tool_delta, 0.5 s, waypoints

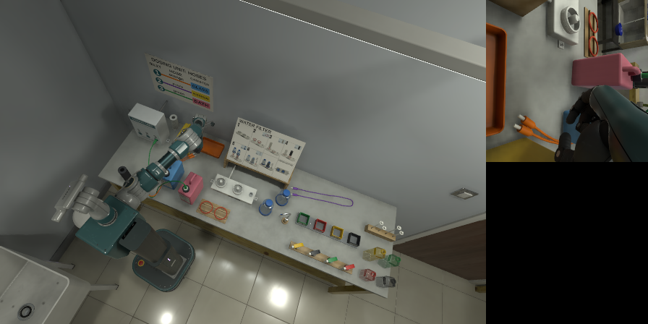R -188 1510 872, -51 86 0, 36 21 -91, 5, tips 18 32 106, 18 62 108, 6 44 74, -10 40 66, -22 39 60. Base. Camera 1631, 8 88 46, 100 -9 0

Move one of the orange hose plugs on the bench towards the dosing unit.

R542516576497500503501t500500500i500500500m500500501r500500500l500500500 B500500500
